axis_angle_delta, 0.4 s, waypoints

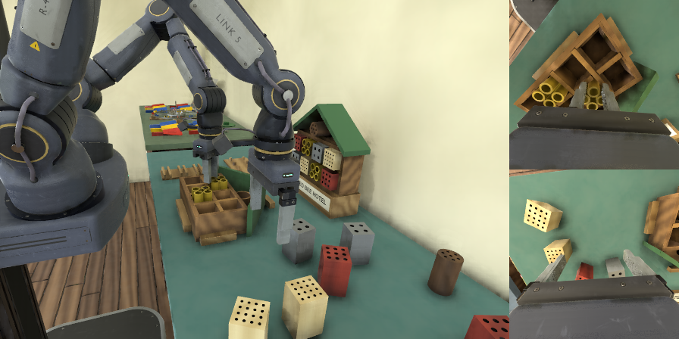R 423 -346 936, 0 0 -100, -1 100 0, 110. L 404 22 876, 0 0 -100, 70 71 0, 29. Base. Camera 223 -758 1201, 36 87 -35, 93 -36 4

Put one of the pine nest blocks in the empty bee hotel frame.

right position: 0.0 0.0 0.0
left position: 0.1 2.3 5.6; rotation: -0.01 0.00 1.00 2.4; gripper: 6.9
base: 0.0 0.0 0.0
